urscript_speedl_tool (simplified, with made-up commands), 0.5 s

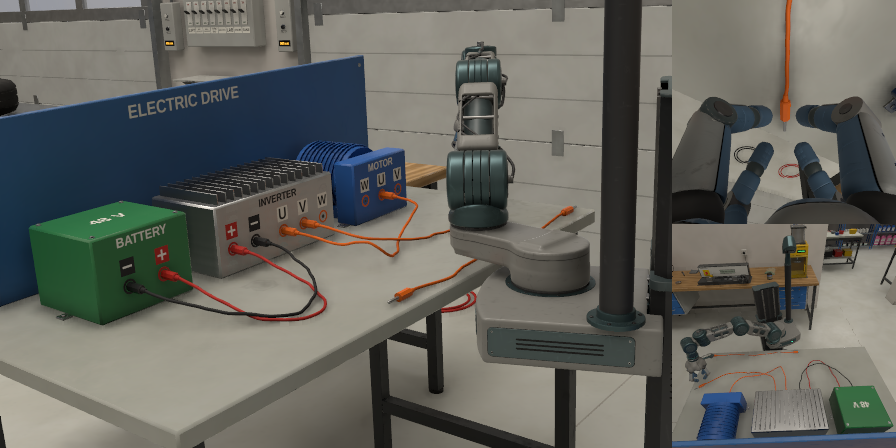R 318 483 2190, -1 98 19, -62 -15 77, 41, tips 0 -30 157, 31 0 157, 0 30 157, -30 0 158. Base. Camera 1431, -2 27 96, 100 6 0

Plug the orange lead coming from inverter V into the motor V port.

speedl(in_tool([0.017, -0.010, 0.126, 0.27, 0.19, 0.02]), a=5)
rq_move(190)
set_thumb([0.000, 0.000, 0.000])
set_index([0.000, 0.000, 0.000])
set_middle([0.000, 0.000, 0.000])
set_ring([0.000, 0.000, 0.000])
set_base([0.000, 0.000, 0.000])
